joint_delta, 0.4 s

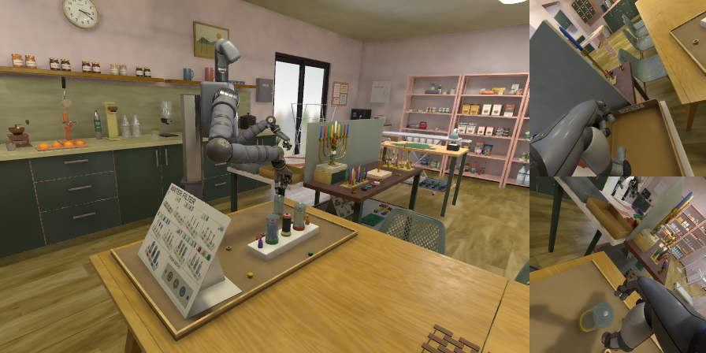R joints -17 60 -15 127 60 -49 -23, 336 -234 928, 0 -1 -100, 57 82 0, 66, tips 15 6 124, 24 87 126, 7 87 125, -10 40 66, -22 39 60. L joints 4 32 11 117 51 -88 -21, 460 320 1018, 0 0 -100, -86 51 0, 28, tips 16 -17 107, 16 -77 108, 6 -44 74, -10 -40 66, -21 -39 59. Torso joints 838. Base. Camera 55 -1550 1361, 14 95 -27, 99 -14 3

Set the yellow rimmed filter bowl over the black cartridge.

R513496488497508493488501t500500500i500500500m500500500r500500500l500501500 L500500500500500500500499t500500500i500501500m500500500r500500499l500500500
